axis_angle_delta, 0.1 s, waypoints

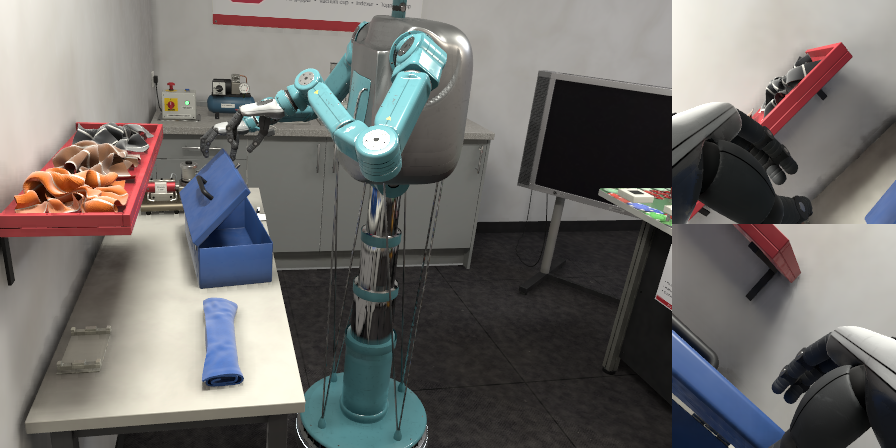R 502 -174 273, 42 8 -90, 89 17 43, 63, tips 16 -6 124, 21 71 126, 4 72 125. L 435 169 399, 33 -3 -94, -94 10 -33, 23, tips 15 -27 124, 21 -66 125, 4 -66 125. Base. Camera 520 1594 768, -21 -90 -37, -98 20 6

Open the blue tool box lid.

right position: 3.6 0.4 1.9; rotation: -0.20 0.98 0.08 5.3; gripper: 3.7; thumb: 0.0 2.5 0.2; index: 0.0 -1.0 -0.3; middle: 0.0 -0.6 -0.2
left position: 0.0 -0.1 -0.1; rotation: -0.12 0.76 0.64 1.0; gripper: 2.4; thumb: 0.0 0.0 0.0; index: 0.0 0.0 0.0; middle: 0.0 0.1 -0.1
base: 0.0 0.0 0.0
